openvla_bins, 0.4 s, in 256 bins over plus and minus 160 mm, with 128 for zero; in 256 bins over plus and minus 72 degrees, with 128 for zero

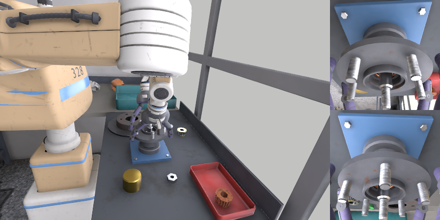R -50 98 628, -17 70 70, -97 2 -25, 126, tips 0 -74 146, 0 74 146. L -68 68 695, 3 100 0, 97 -3 26, 126, tips 0 74 146, 0 -74 146. Base. Camera 427, 8 -92 -38

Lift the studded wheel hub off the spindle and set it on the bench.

128 127 127 128 128 128 244 128 133 128 128 124 128 129 128 127 128 128 128 246 128 123 128 128 132 128 128 128 128
